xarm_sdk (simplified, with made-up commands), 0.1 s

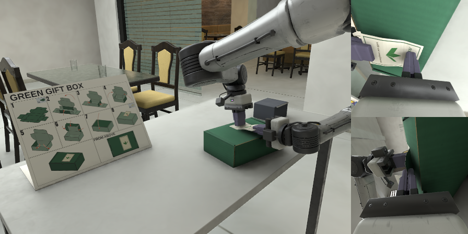R 429 53 96, 99 8 -14, -14 -1 -99, 0. L 519 60 93, -21 -2 -98, 97 8 -21, 0. Base. Camera -226 707 458, 84 -43 -33, -46 -89 -3
right.set_servo_cartesian([428.6, 52.8, 95.9, -97.8, 0.0, -85.1])
right.set_gripper_position(1)
left.set_servo_cartesian([519.1, 60.5, 92.8, -168.0, 0.1, 94.8])
left.set_gripper_position(0)
base.move(0.0, 0.0, 0.0)

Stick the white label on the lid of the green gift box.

right.set_servo_cartesian([425.7, 52.4, 97.9, -97.8, 0.0, -85.1])
right.set_gripper_position(109)
left.set_servo_cartesian([518.9, 59.9, 88.9, -168.1, 0.2, 94.9])
base.move(0.0, -0.1, 0.0)
